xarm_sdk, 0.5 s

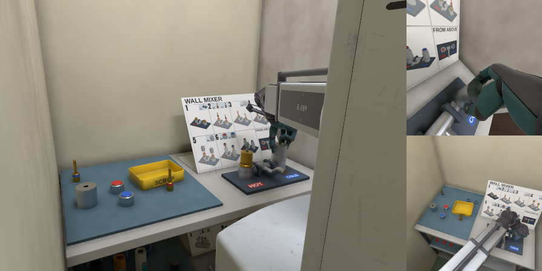R 652 -315 100, 0 0 -100, 26 -96 0, 46, tips 15 17 122, 23 78 123, 5 79 123, -8 28 64, -17 31 57. Base. Camera -147 353 433, 88 -39 -28, -40 -92 2
arm.set_servo_cartesian([651.9, -314.7, 100.0, -179.8, 0.1, 15.2])
arm.set_gripper_position(423)
arm.move_thumb(14.8, 17.5, 121.9)
arm.move_index(23.3, 78.3, 123.2)
arm.move_middle(5.0, 79.4, 123.2)
arm.move_ring(-7.7, 28.4, 64.5)
arm.move_little(-17.1, 31.1, 56.9)
base.move(0.0, 0.0, 0.0)

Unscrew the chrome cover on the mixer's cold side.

arm.set_servo_cartesian([649.8, -313.5, 100.3, -180.0, -0.2, 70.6])
arm.set_gripper_position(283)
arm.move_thumb(17.2, 59.3, 105.0)
arm.move_index(21.4, 57.5, 120.1)
arm.move_middle(6.0, 53.5, 114.2)
arm.move_ring(-7.9, 28.4, 63.1)
arm.move_little(-16.6, 31.2, 57.6)
